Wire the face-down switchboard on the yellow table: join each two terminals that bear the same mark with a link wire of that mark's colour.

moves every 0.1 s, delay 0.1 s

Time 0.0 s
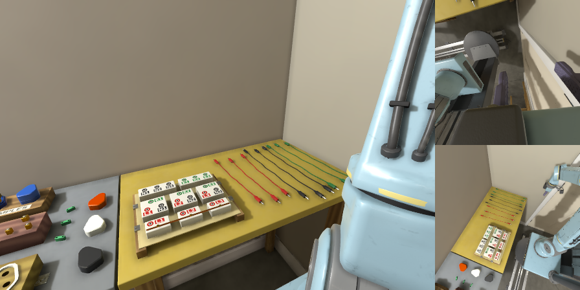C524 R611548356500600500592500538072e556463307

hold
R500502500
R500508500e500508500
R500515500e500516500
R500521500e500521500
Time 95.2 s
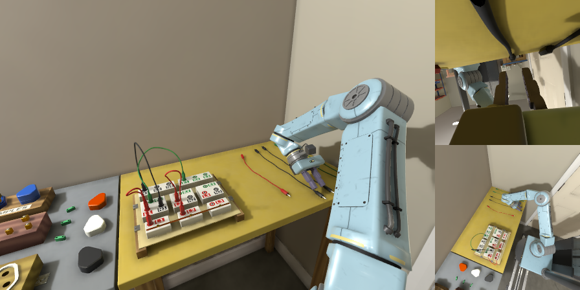C524 R576602379532555423592500538020e581531353

R502512499e510510502
R500507500
hold
hold
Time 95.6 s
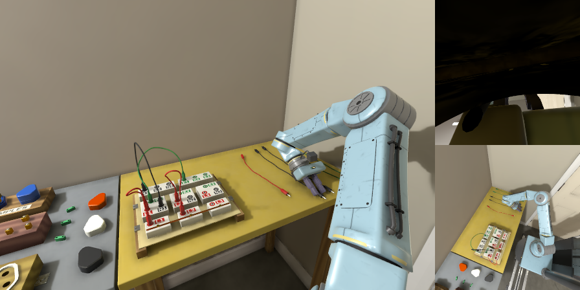C524 R577605379532556423592500538020e584533353

R500501499500500500480
hold
hold
hold
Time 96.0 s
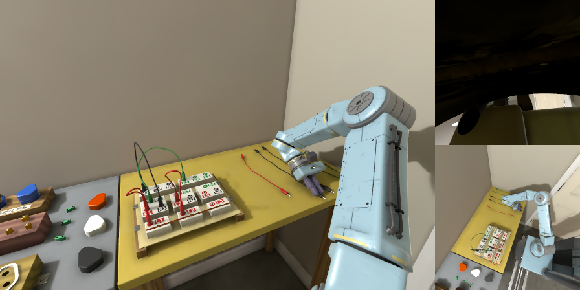C524 R577605379532556423592500538010e584533353

hold
hold
R498485499504497502500
R495468498509494504500
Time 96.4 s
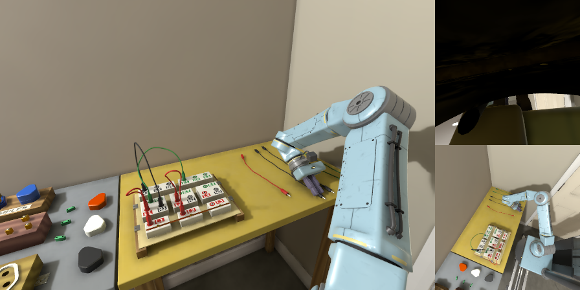C524 R577603379533558425592500540010e583531352

R492458498513492506500e496465467
R490459499514491507500e496468464
R483460497514490507500e494469464
R475465496514490508500e494473466
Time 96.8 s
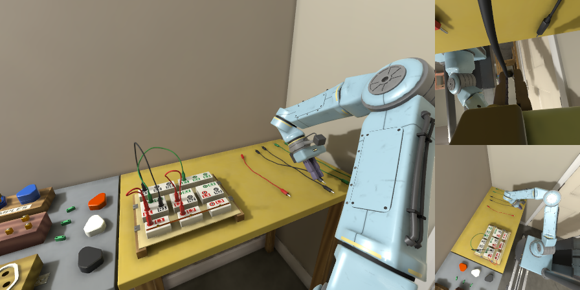C524 R571585378535575443585500552010e582516337

R467475496514490509500e496480471
R461483495514490510500e498486476
R458492494513491510500e502492483
R456498494513491510500e506496488
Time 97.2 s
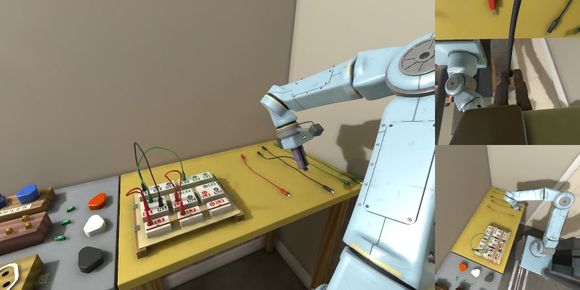C524 R555577375530589465576500565010e581510326

R455501494512490511500e508500492
R456501494512490512500e509503495
R456501495512490513500e510505499
R456501495511490513500e509507503
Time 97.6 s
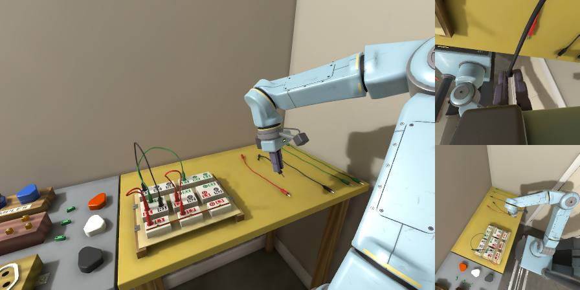C524 R536577371517597486565499576010e584510324

R455501495510490513500e509509507
R456501495510491514500e508511510
R456501495509491514500e507511513
R455501495509490514500e505512516
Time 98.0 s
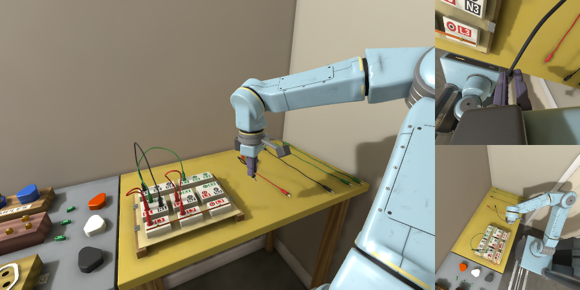C524 R517577368498600501553500585010e587514327

R454502496509490515500e503513519
R455501496508490515500e501514521
R456501499507490515500
R455502502507490515500
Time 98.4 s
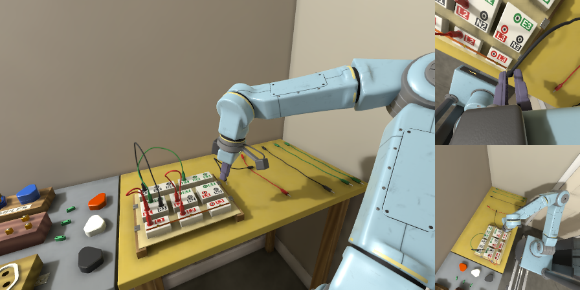C524 R496577366475596511539500592010e586519336

R456502506506490516500
R457505508506490516500
R468516509505491515500e498526531
R478523506504492513500e504529527
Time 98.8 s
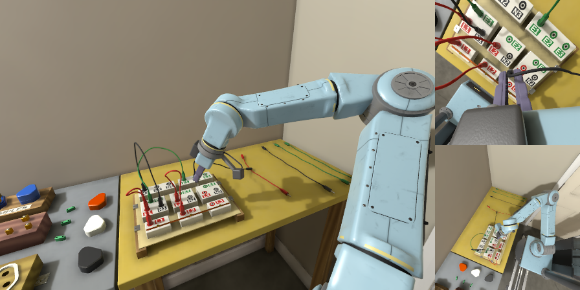C524 R479580368452587513525500597010e583527348

R491517504502496508500
R497507501
hold
R500501501
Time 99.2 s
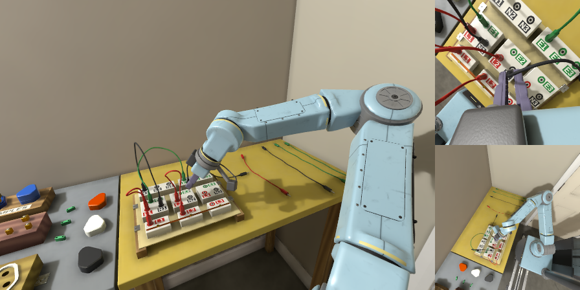C524 R476585368446583512522500598010e584532352

hold
hold
hold
hold
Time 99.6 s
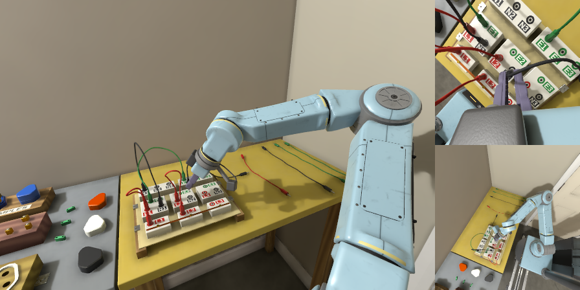C524 R476585369446583512522500598010e584532352

R500506500
R499512500
R499514500
R500513500
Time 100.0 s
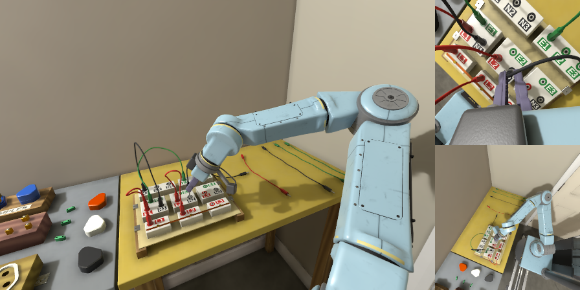C524 R476589369446583512522500598010e584532353

R500512500
R500511500
R500511500
R500512500
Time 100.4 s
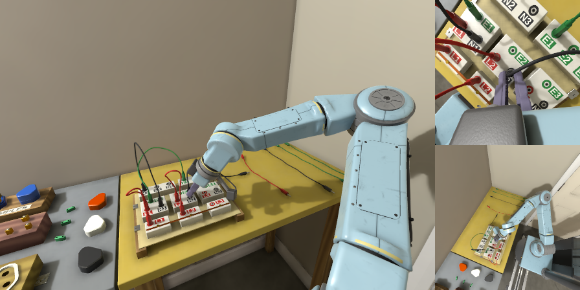C524 R476593369445583513521499598010e583533354

R500510500
hold
R500505500
R500500500
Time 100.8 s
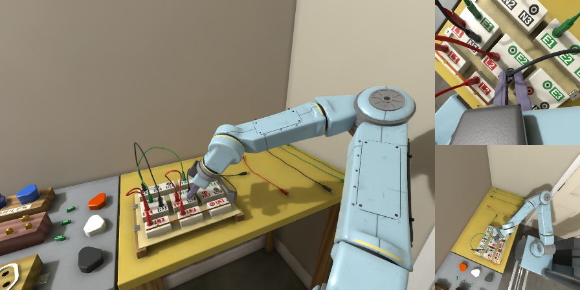C524 R476593369444582513521499598010e584533353

R500499500
hold
hold
hold
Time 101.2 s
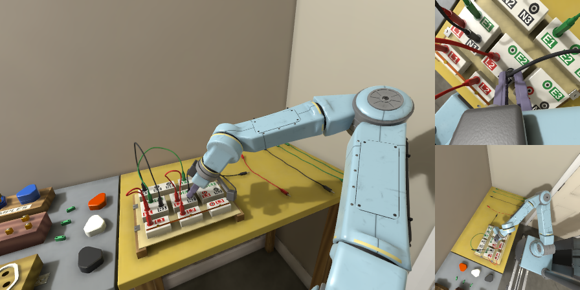C524 R476593369446583512522500598010e583533353

hold
hold
hold
hold
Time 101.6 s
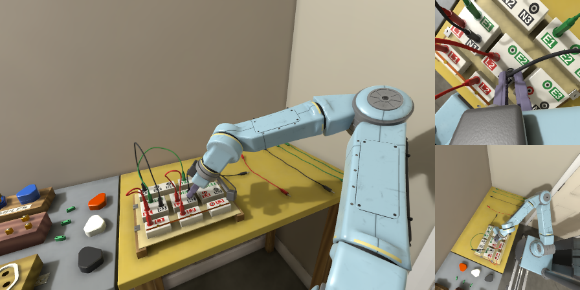C524 R476593369446583512522500598010e583533353

hold
hold
hold
hold
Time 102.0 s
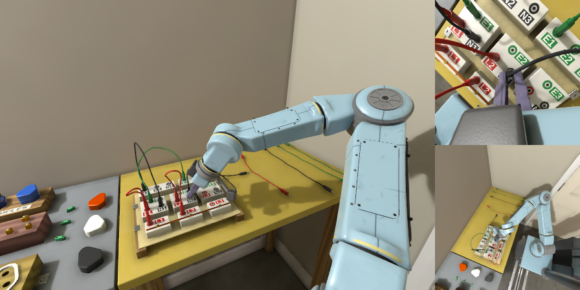C524 R476593369446583512522500598010e583533353

hold
R500500499
R500502499500499500511
hold
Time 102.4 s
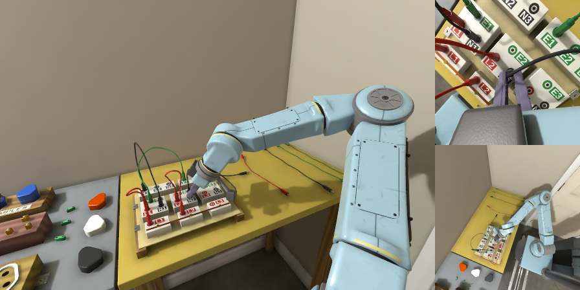C524 R476593369446583512521500598011e583533354

R500502499
hold
R501499499
R507491496499499496500
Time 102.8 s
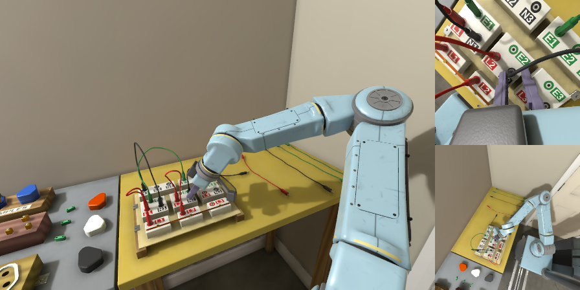C524 R476593368446583512521500598021e583533354

R514484494498496491500e504494492
R518482497497494488500
R520485503497492485508
R519489508497491484500
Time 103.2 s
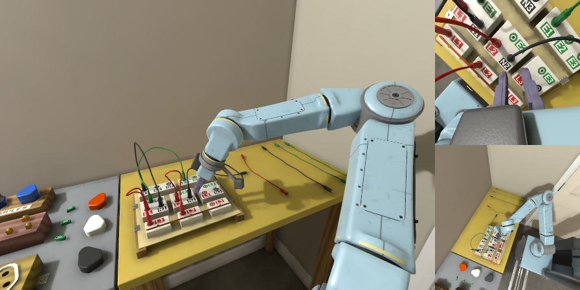C524 R484586368460592505513500599022e583529350

R519494514497491483500
R519498518498492483500
R518499519499492483500
R517501520500492484500
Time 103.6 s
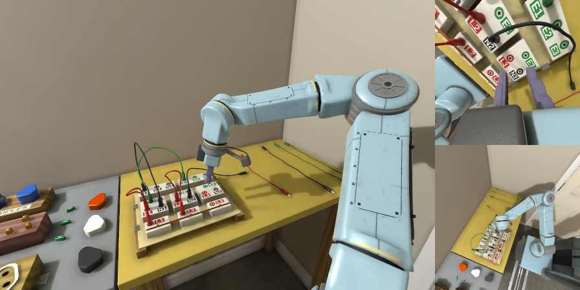C524 R492584375484599499500501600029e576523349

R516502520501492484500
R516502520501492483500e476490503
R516502520501492483500e476492503
R516503521502492483500e475492502
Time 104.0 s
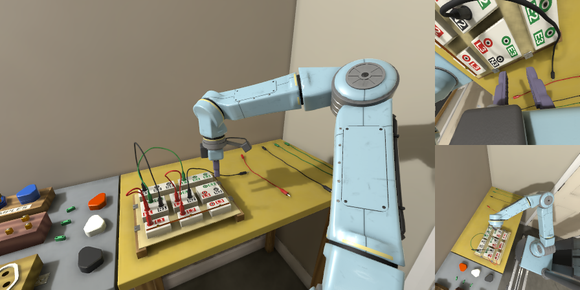C524 R499585384509600501488500599029e566519349

R515502520503492483500e476493501
R516502521503491483500
R516503521503492484500
R516504521504492484500
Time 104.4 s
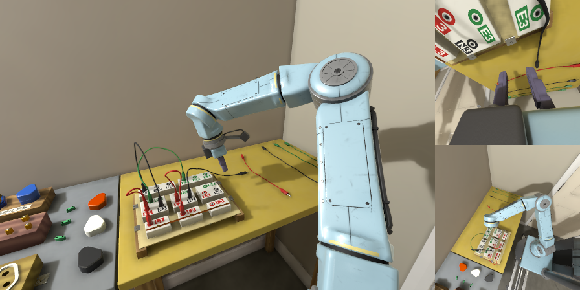C524 R505586394533594508476500597029e556516349

R515504520504492484500
R515505520505491484500
R514506519506491484500
R514508519506492484500e486503507
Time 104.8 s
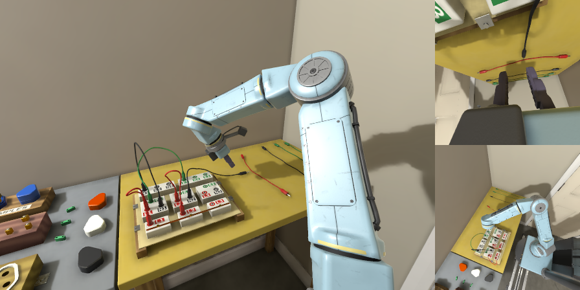C524 R512588403553582521463500593029e547516350

R513509518506492485500e488505508
R508506511503495491500
hold
hold
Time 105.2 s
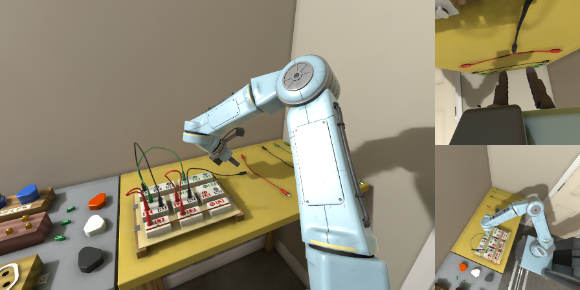C524 R515590408562573529457501590029e544517352

hold
R508512507503504495491
R516523514505508490500
R517528515504509488500
R515525510504508489500
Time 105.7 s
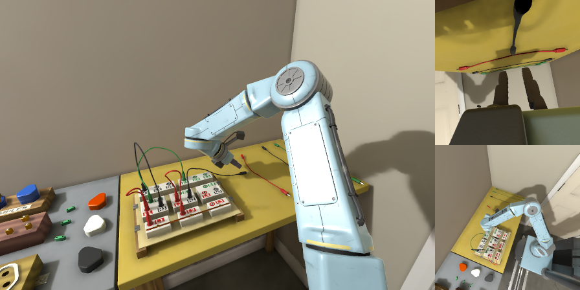C524 R519597412571565527464500593020e539523358

R508521506503505492500e491518516
R503515502
R501508500500500499500
hold
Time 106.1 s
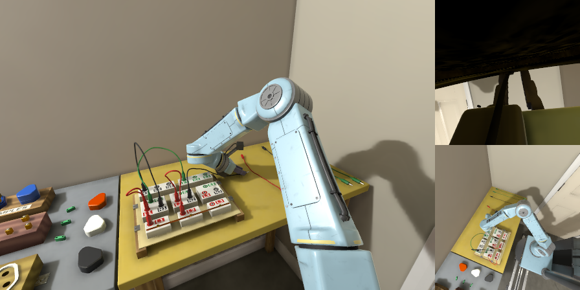C524 R523605414578557525470500595020e536528363

hold
R500502500500500500490
R500502500500500500490
R500502500499500500480
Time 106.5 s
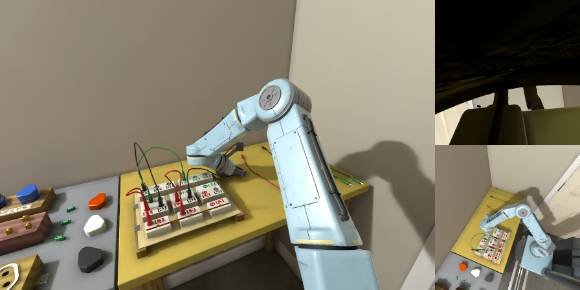C524 R523605414578557525470499595013e536528363

hold
hold
R500502499500500501500
hold
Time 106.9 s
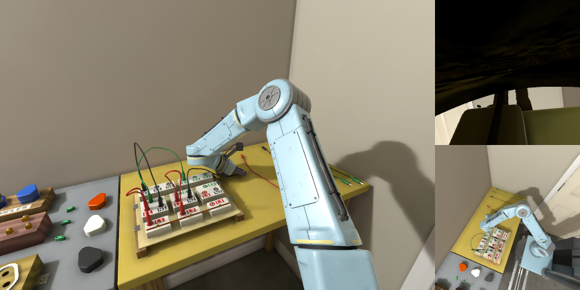C524 R523605414578557525470499595010e536528363

hold
R496488498498497505500
R491474496496494510500
R490465496495491513500
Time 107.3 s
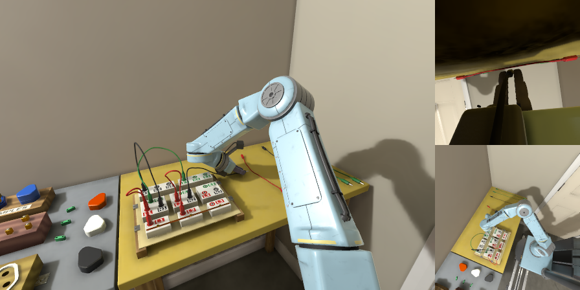C524 R521599413573563527466500594010e539524359

R490466497495490514500e524478477
R490466496494490514500e524482479
R489466497493489515500e522484479
R489467497493490514500e519487481
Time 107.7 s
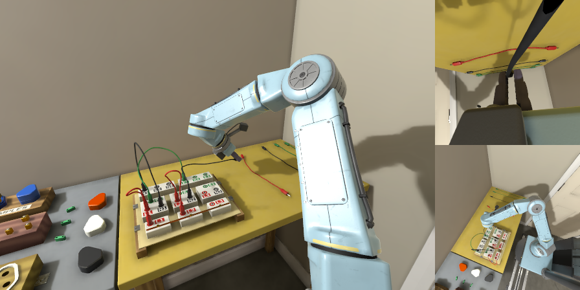C524 R516584412553579530451500587010e549515350

R490467497493490514500
R489466497492489514500
R488467496491489513500
R486470495490490512500
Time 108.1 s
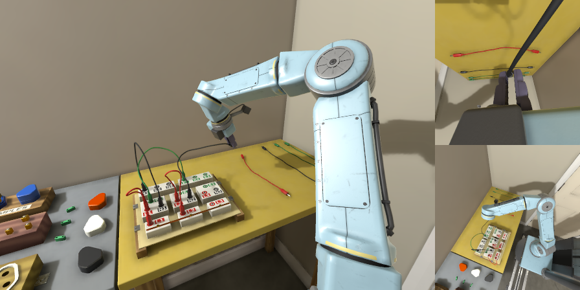C524 R511570410531591526437500578010e555511343

R483472494490491512500e504501500
R478475493490490512500e501504504
R473480491489489511500e497505507
R469486489488489511500e493506511
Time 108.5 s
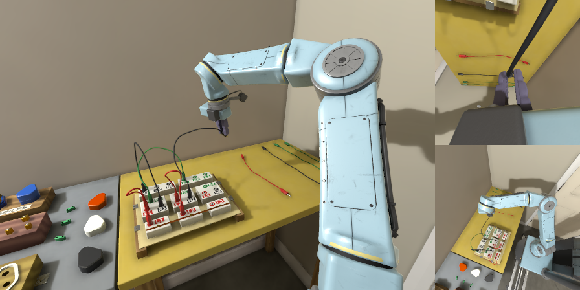C524 R502558406512598513426500567010e555512344

R468492489488490510500e492509514
R467496488488490510500
R467499488488490509500
R467500488487490509500
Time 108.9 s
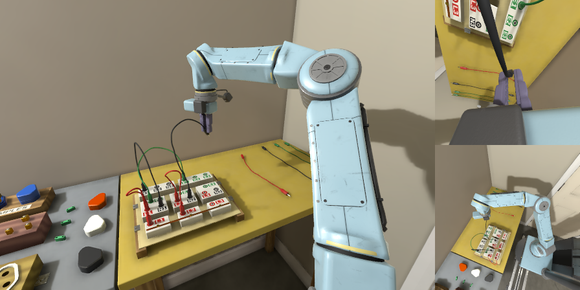C524 R488556400497600495416500554010e550516350

R466501487486490509500
R466501487486490508500
R466501488486490507500e478519520
R466501488486490507500e475520520
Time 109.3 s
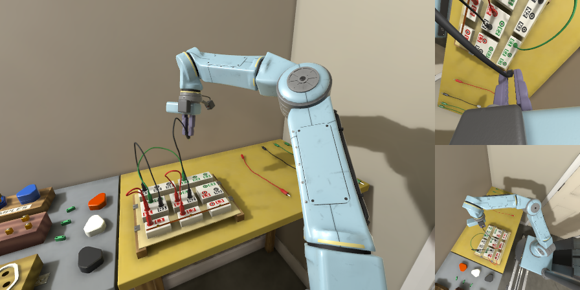C524 R473556394488595473409500541010e541523358

R467502488486490506500e472519517
R466504487486490506500
R467509488486490505500
R469519488489492503500
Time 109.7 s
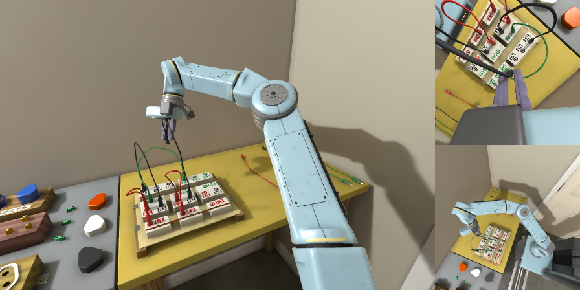C524 R458558388487586451403500526010e528532365

R471531489493495502500
R481542493496498501500
R491547497e507525516
R497544499500500501500e511523514
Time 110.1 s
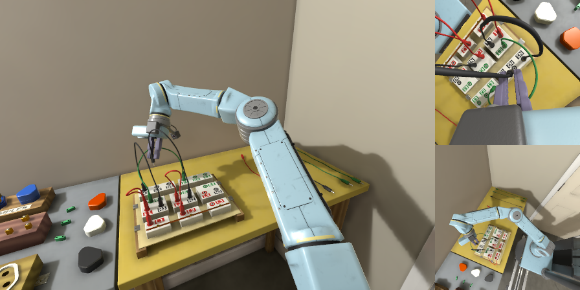C524 R449575384489582444402501521010e524542371

R499537500e509519511
R500520500
R501505500
R501500500
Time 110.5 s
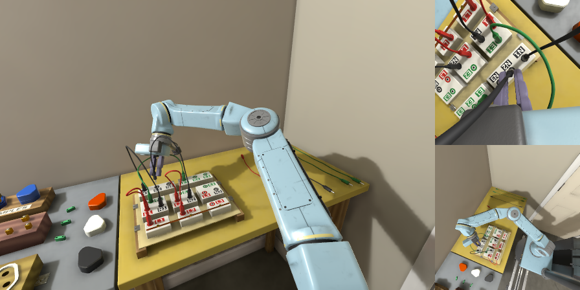C524 R449585384488582444402500521010e527547374

hold
hold
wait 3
R499505500
R499511499
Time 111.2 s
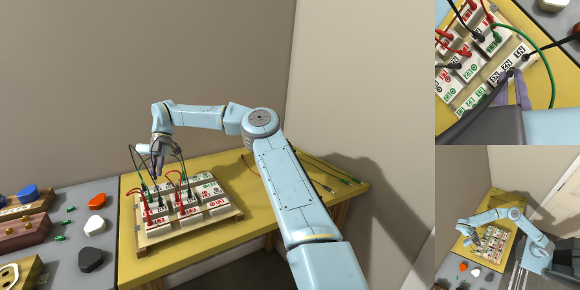C524 R449585384488582444402500521010e527547374

R500513499
R500513500
R500512501
R500512500
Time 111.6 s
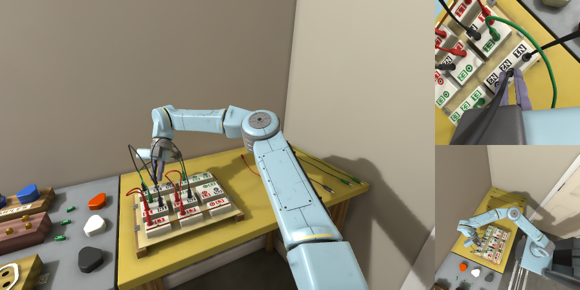C524 R449591384488582444402500521010e527550375

R500512500
R500513500
R500512500
hold
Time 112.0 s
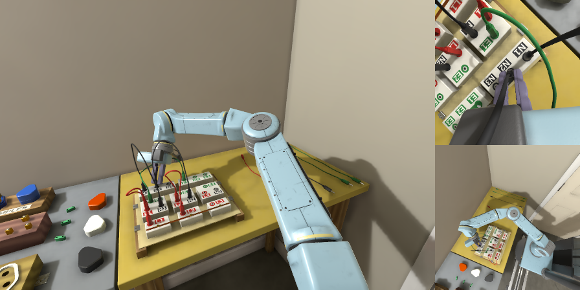C524 R449593384487582444402499521010e528551376

R500505500
R500500500
R500499500
hold
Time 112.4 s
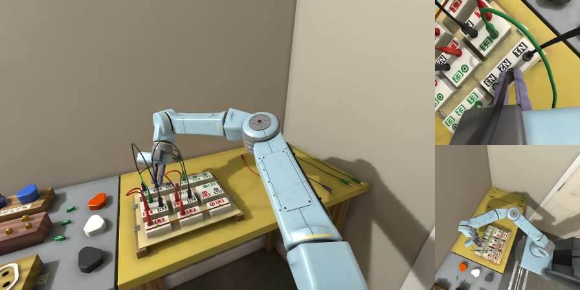C524 R449593384488582444402500521010e528550376

hold
R501501500
R501502500500500500512
hold
hold
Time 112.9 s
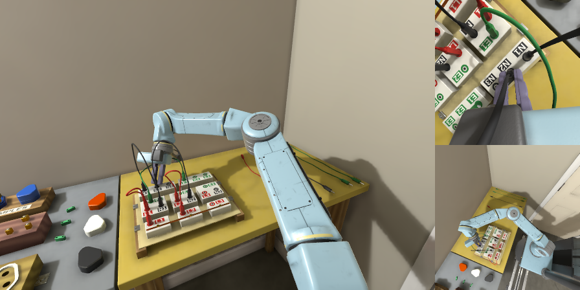C524 R449593384488582444402500521017e528550376

R500501499
R501499500501500499500
R505490505503501499500
R508479510506501499500
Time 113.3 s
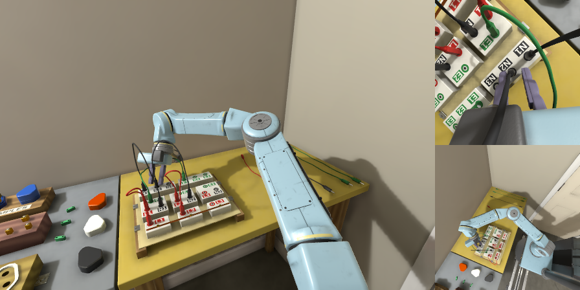C524 R450592385488583446402500522022e528549375

R511473512510502497500e504478489
R512469512513503496500e504474486
R512468510514502496500
R511467507514502496500
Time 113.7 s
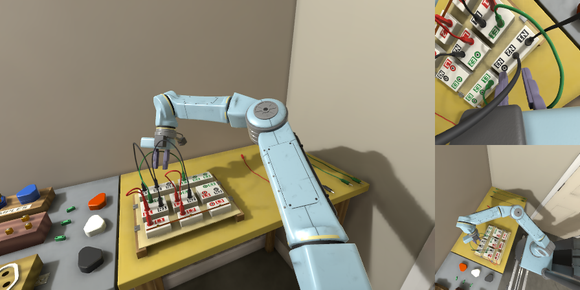C524 R455578390490592462403500525022e530537369

R510467505513503496500
R511467504513504496500
R514467504511508496500
R517468503508512496500e509478482
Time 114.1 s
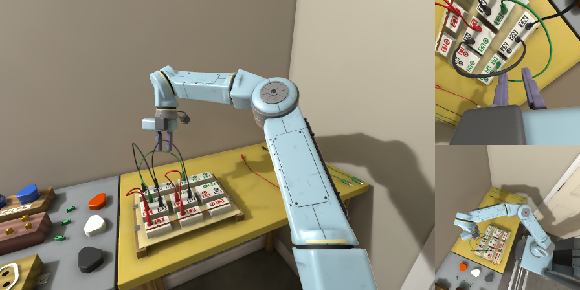C524 R460564392493598481405500532022e532525359

R511482502504509498500e507489490
R504494501e502496497
hold
R500500500
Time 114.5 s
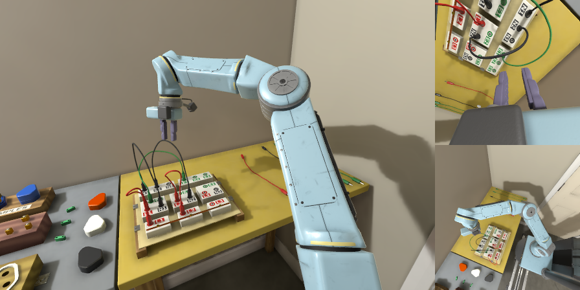C524 R463559393494599485408500540022e534522357

R502500500501501499500
R515494500503507498500
R529489500506514497504
R537491499507516496500
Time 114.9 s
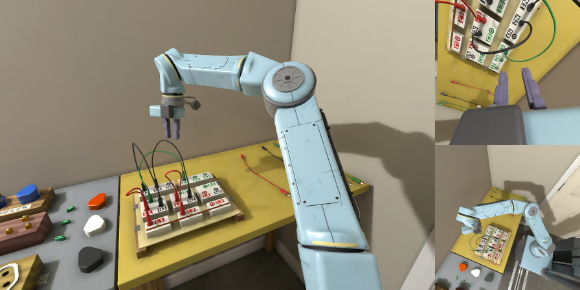C524 R470556393495599491413500550024e539517353

R538497499506516495500e528485480
R539499499506517494500e526487480
R539500499506517494500
R538502499506516494500
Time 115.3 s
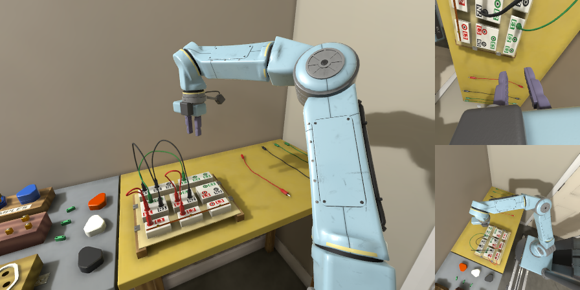C524 R487555394502600501429500570026e551511344

R539504499505516494500
R538507499505517493500
R537508498504517492500e511492482
R537510499504516492500e510494485
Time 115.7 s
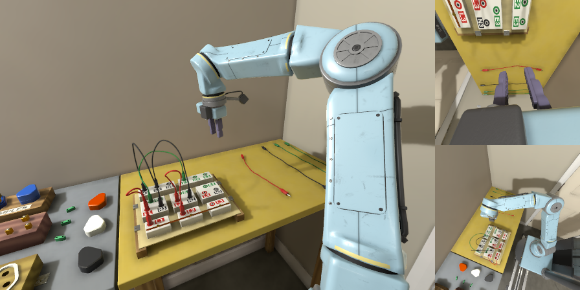C524 R504558394513599507449500586026e557506335

R537511499504516493500e508494486
R536511499503517492500e505494487
R536510499502517492500e503495490
R536511499502516492500e503497492
